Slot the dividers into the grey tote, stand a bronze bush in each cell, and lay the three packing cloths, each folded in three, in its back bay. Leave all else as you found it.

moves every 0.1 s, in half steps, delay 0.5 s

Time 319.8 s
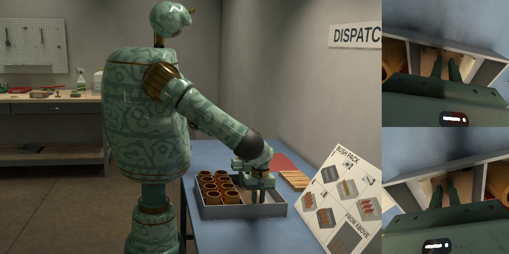C514 R566656548500600500401500490016e542573485 L561656598500600500599500510016e510593648

R496502500500500500509 L496502500499498502505
R493502500 L494502499
R493502500500500500506 L493502500500500500506
R491502499 L493502500
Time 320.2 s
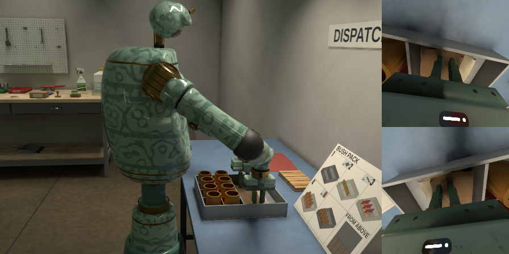C514 R566656548500600500401500490016e542573485 L561656598500600500600500510016e510593648

R492502498500500500505 L493502500500500500505
R494502499 L493502500
R493502500500500500505 L493502500502500501505
R491502499 L491502499
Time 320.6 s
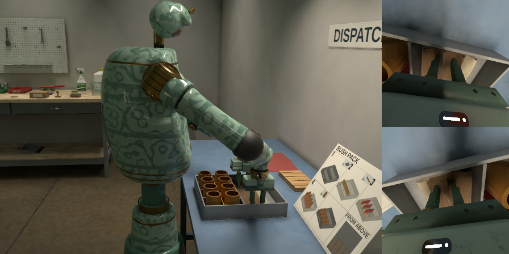C514 R565656548500600500401500490032e542573485 L560656597500600499599500511032e510593648

R491502499500500500505 L493502500500500500505
L493504500
R493502500 L493502500
R494502499501500503497
